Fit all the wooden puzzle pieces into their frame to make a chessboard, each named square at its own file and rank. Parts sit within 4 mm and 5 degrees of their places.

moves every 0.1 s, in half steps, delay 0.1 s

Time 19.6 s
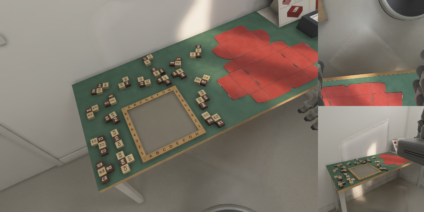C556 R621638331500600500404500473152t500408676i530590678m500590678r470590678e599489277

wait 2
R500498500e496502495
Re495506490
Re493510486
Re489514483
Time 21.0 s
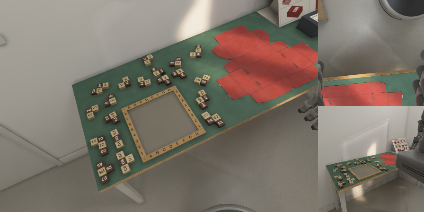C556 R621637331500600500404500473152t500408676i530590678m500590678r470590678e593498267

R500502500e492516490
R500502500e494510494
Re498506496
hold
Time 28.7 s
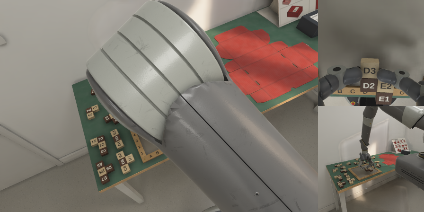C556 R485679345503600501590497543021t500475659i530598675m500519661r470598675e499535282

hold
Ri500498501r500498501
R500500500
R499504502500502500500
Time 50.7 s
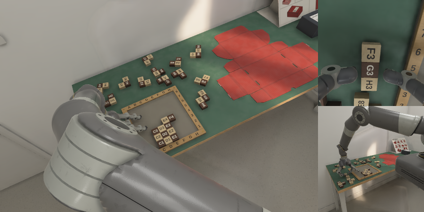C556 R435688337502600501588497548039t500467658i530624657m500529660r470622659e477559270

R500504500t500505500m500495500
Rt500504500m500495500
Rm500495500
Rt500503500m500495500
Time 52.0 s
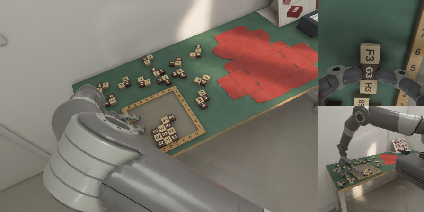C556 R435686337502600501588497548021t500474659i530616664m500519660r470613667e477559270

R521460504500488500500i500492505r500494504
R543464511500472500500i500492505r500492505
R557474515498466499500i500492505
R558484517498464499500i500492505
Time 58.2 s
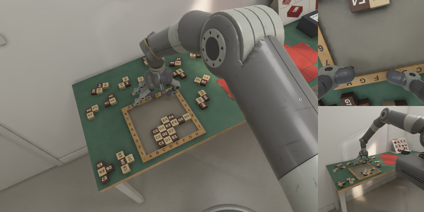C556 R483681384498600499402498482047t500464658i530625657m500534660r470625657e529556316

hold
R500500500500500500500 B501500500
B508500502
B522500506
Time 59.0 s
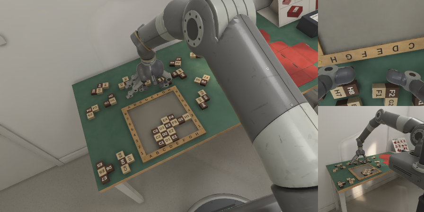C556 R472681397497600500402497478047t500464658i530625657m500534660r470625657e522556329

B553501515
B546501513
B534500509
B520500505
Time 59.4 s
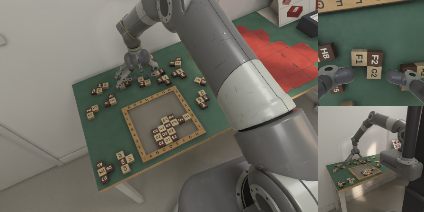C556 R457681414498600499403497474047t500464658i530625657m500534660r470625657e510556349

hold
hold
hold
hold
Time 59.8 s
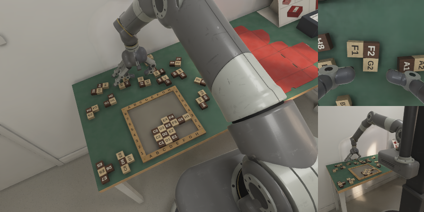C556 R455681417498600499404497474047t500464658i530625657m500534660r470625657e507556353

R500502500
hold
hold
hold
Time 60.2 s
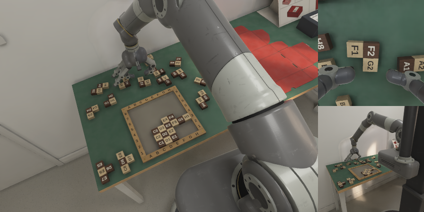C556 R455681417497600499404497474047t500464658i530625657m500534660r470625657e507556353

R499514502t500504499m500495500
R499528502
R499530502
R499520502t500506500m500495500
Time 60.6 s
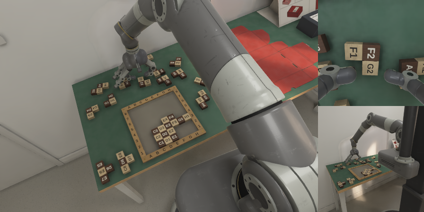C556 R455685417498600499404497474040t500466658i530625657m500530660r470625657e506558354

R500516500m500495500
R500516500t500505500
Rt500504500m500495500
R500504500m500495500
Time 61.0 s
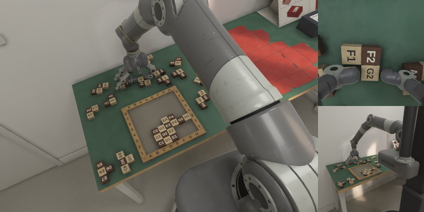C556 R455689417498600499404497474030t500471658i530625657m500525660r470625657e506562354

Rt500503500
Rt500503500m500495500
Rt500504500m500495500
Rt500504500
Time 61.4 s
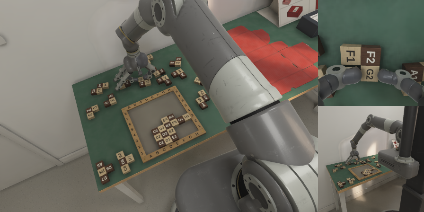C556 R455689417497600499404497474022t500474658i530625657m500520660r470625657e506562354

Rt500501499i500499501m500498499
R500500500t500503497i500494505m500494496r500497503
R500490500t500505496i500493506m500490494r500492506
R500478500i500492506m500490494r500491508
R500466500t500508497i500492506m500489495r500492506
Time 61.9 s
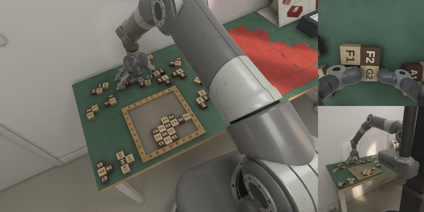C556 R455689417498600499404497474022t500474658i530620661m500519660r470621660e506561354

R504460498500502500500i500492506r500492506
R516462479500512500500i500492505r500492506
R528466461500522500500i500492505r500492505
R538474449498530499500i500492505r500492505
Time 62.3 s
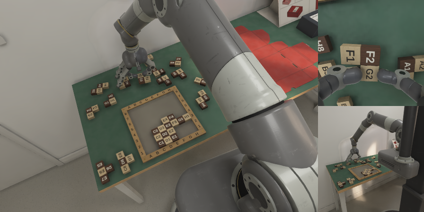C556 R456681415497600500403497478021t500475658i530611668m500519660r470611668e508553352

R542484444498534499500i500492505r500495503
R543494442498534499500i500492505r500495503
R541496441500534500500i500493504r500496502
R543498442500532500500
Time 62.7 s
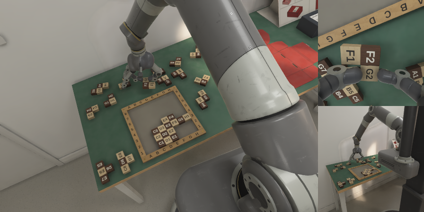C556 R465677403497600500400497502021t500475658i530601673m500519660r470604672e511539346

R543500442498532499500
R543500442498534499500r500497501
R543500442498534499500
R544498440498534499500i500499500r500497501
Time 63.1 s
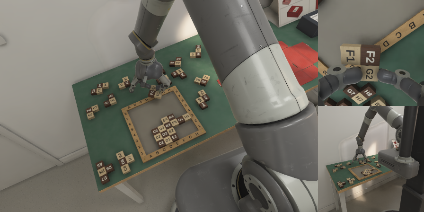C556 R475677390497600501404497528021t500475658i530597676m500519660r470600674e512529340

R543498442498534499500r500496501
R543500442498534499500
R541500441500532500500i500498500r500498501
R543500442500532500500
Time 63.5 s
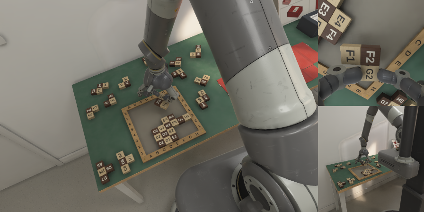C556 R485677377498600501415497553021t500475658i530596676m500519660r470595676e513522334

R543500442498534499500
R543502442498534499500
R543504442498534499500
R543510442498534499500
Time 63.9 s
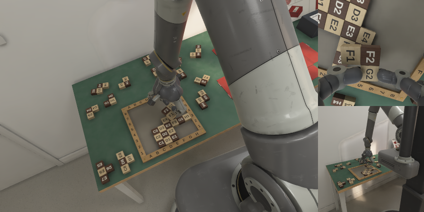C556 R494677364498600502432497573021t500475658i530594676m500519660r470595676e514517328

R542514444498532499500
R536516449500528500500
R529516459500522500500
R517510478500512500500
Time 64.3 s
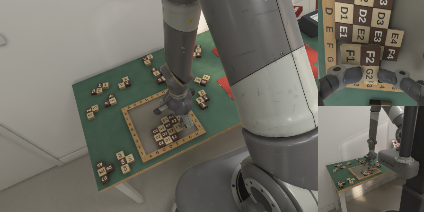C556 R503680351499600502452497588021t500475658i530594676m500519660r470594676e515515326

hold
R500500500
hold
hold
R501504498497500501500
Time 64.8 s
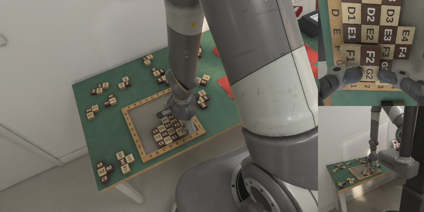C556 R505681349499600502457497590021t500475658i530594676m500519660r470594676e515515327

R504508498494500501500
R503510499494500501500
R502512501
R500512500
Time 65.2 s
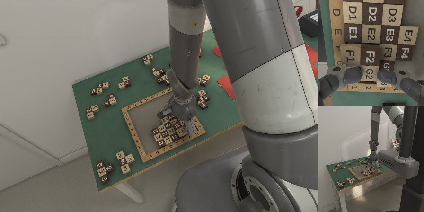C556 R506683348498600499457500590021t500475658i530594676m500519660r470594676e516517330

R500510500
R500510500
R500510500
R500506500
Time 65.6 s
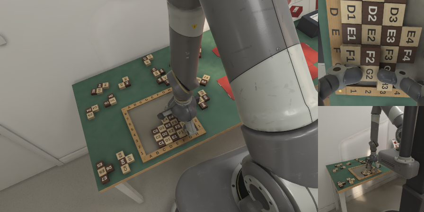C556 R506685348498600499457500590021t500475658i530594676m500519660r470594676e516519332

R498504499
hold
R498502499
hold
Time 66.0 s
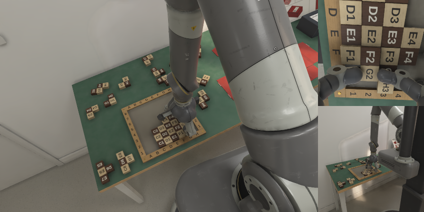C556 R506686348498600499457500590021t500475658i530594676m500519660r470594676e515520333

hold
Rt500507496
R500502500t500503499m500495498
Rt500499500m500501500
R500498500t500498500m500502500
R500482500t500497500m500504500
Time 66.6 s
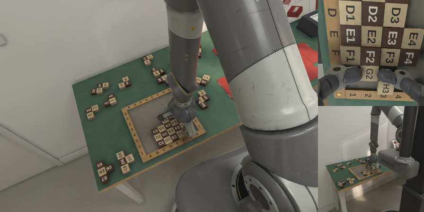C556 R505687348498600499457500590021t500475659i530594676m500519660r470594676e515520333

R499468504t500494500i500507497m500508500r500507497
R501466524500494500500t500489501i500515492m500513500r500517491
R501472550501486498500t500491501i500522488r500517491
R500480584501478498500t500494500i500519488r500516490
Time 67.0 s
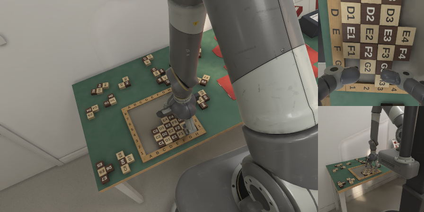C556 R505681350498600500455500589034t500469659i530600673m500527660r470601673e517516329

R499490604500470500500i500515489r500513490
R500496614500468500500t500499499i500509493r500510492
R501500615500468500500i500506495r500508493
R500502614502468501500
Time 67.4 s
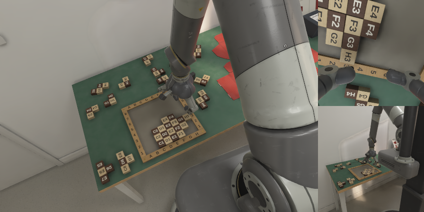C556 R505678369499600500440500580047t500464658i530620661m500534660r470618663e522519335

R500502614502468501500i500501499r500503497
R500502614502468501500
R500502614502470501500e513550542
R500502614503470502500
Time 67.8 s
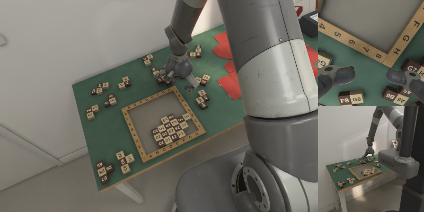C556 R505679398499600499420500560047t500464658i530624657m500534660r470624657e527529345

R500502614504468501500
R501504615503468499500
R499506612502468501500
R499512607503470502500
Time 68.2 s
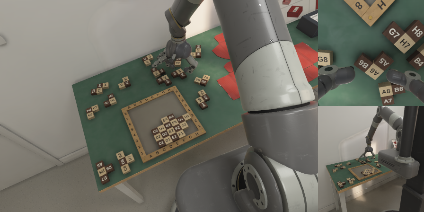C556 R505679424499600499407499538047t500464658i530624657m500534660r470625657e530544355

R501516598503474502500
R499520575503480502500
R498518554503486502500
R500510529
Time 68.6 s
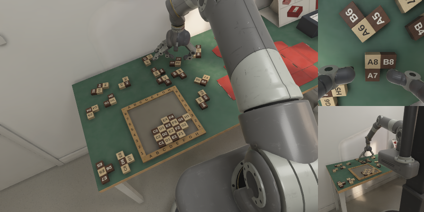C556 R505683444498600499402498518047t500464658i530624657m500534660r470625657e531564363

R501502510503498499500
hold
hold
R497510501502502501500t500503500m500496500
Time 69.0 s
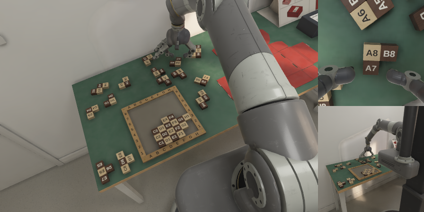C556 R505684448498600500401498515047t500464658i530624657m500534660r470625657e531569364

R497522501t500504500m500495500
R499524502m500495500
R499518502t500505500m500495500
R500510500t500506500m500495500
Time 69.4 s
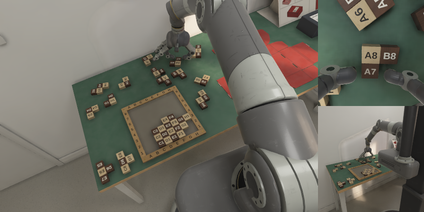C556 R504688448497600501401497516040t500467658i530624657m500530660r470625657e530572364

Rm500495500
R500500500t500504500m500495500
Rt500503500m500495500
Rt500503500m500495500
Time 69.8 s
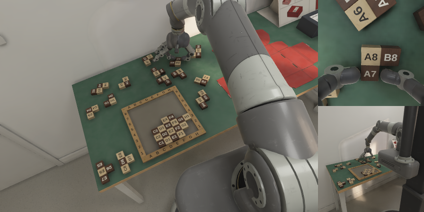C556 R504689448497600501401497516029t500472658i530624657m500524660r470625657e530573365

Rt500503500m500495500
Rt500504500m500495500
Rt500504499m500495500
Rt500501498m500497498r500499501
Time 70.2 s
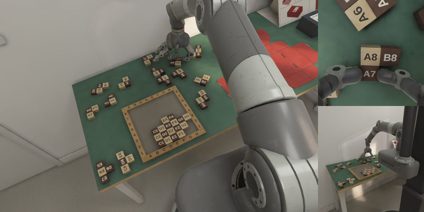C556 R504689448497600501401497516022t500474659i530624657m500519661r470625657e530573365

R500500500t500503497i500495504m500493496r500495504
R500490500t500506496i500493506m500489493r500493506
R500478500i500492506r500492506
R500466500t500508496i500492506m500488494r500492506
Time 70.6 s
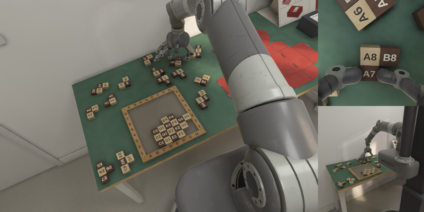C556 R504688449497600501401497515021t500474658i530619661m500519660r470620661e530572365

R499460494500502500500i500492506r500492506
R486460477500510500500i500492505r500492505
R470466454500520500500i500492505r500492505
R457474434500528500500i500492505r500492505
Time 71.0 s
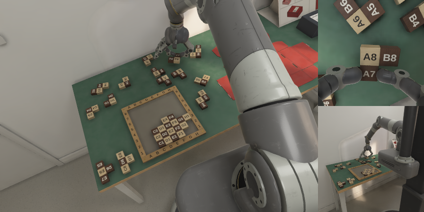C556 R502679445497600501402497521021t500474658i530609668m500519660r470610668e530563363

R450484422498534499500i500492505r500492505
R450492420499538497500i500492505r500492504
R446496417501538498500i500493504r500492504
R447496416498536499500r500493503
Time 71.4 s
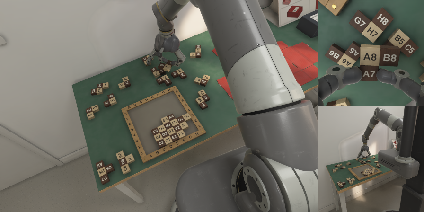C556 R491676428498600503412497547021t500474658i530600674m500519660r470600673e523547355

R448496418498536499500
R448498418498536499500
R446498417498536499500
R446498417498536499500
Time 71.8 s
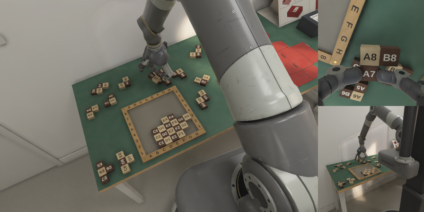C556 R480676409500600503428498570021t500474658i530597676m500519660r470595676e513538346

R448498418498536499500
R448498418498536499500
R448498418498536499500
R446500417498536499500
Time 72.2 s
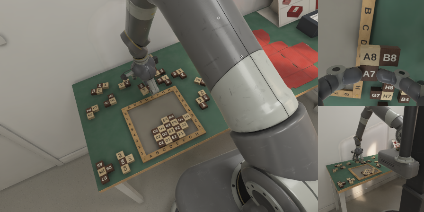C556 R468675391501600502451498587021t500474658i530597676m500519660r470595676e502532336

R446502417498536499500
R448508418500536500500
R449514421500536500500
R459516435498528499500
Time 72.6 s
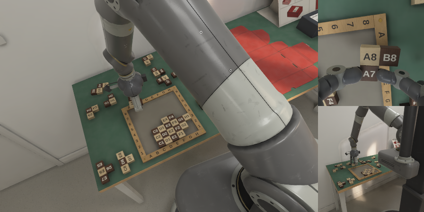C556 R456677372502600502478499598021t500474658i530597676m500519660r470595676e491529324

R471516453498526499500
R485510476500552500500
R495504492502580501500
R498500499502590501500
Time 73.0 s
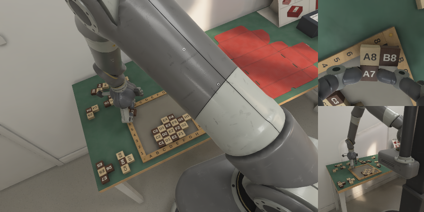C556 R451680363503600501514499599021t500474658i530597676m500519660r470595676e483530316

R500500500502592501500
R500500500503590502500
R501500498504586501500
R500504500503564499500
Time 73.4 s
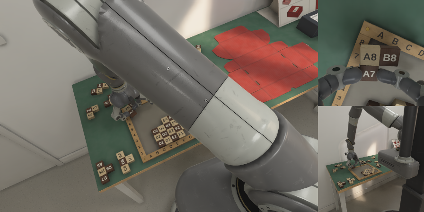C556 R451680363502600501575498566021t500474658i530597676m500519660r470595676e477532310

R499510502502540501500
R502508501502518501500
R503502499500504500500
R500498500
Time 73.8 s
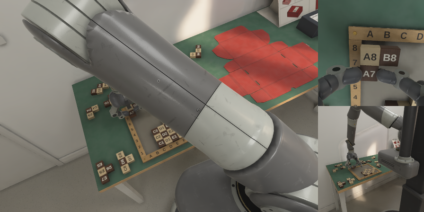C556 R451681363502600501590497543021t500474658i530597676m500519660r470595676e474534306

hold
hold
R502504501499500502500
R502510501499500504500
